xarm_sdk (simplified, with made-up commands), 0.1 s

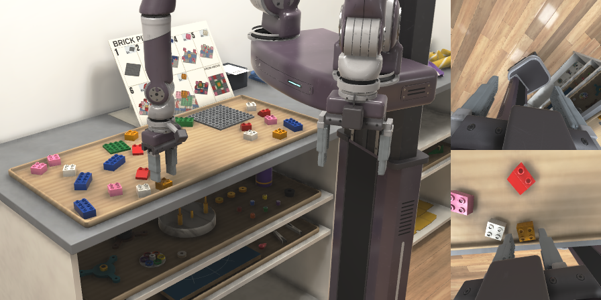R 356 -218 50, 1 0 -100, -91 -41 -1, 44. L 188 337 279, 1 1 -100, 71 -71 0, 94. Base. Camera 803 1152 742, -38 -83 -40, -91 42 -1
right.set_servo_cartesian([355.9, -218.4, 49.9, -179.7, -0.4, -65.7])
right.set_gripper_position(400)
left.set_servo_cartesian([188.4, 337.2, 279.2, 180.0, -0.5, 45.1])
left.set_gripper_position(850)
base.move(0.0, 0.0, 0.0)

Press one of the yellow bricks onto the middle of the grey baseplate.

right.set_servo_cartesian([354.9, -219.1, 32.1, -179.6, -0.4, -65.7])
left.set_servo_cartesian([188.3, 337.0, 279.3, 179.9, -0.6, 45.1])
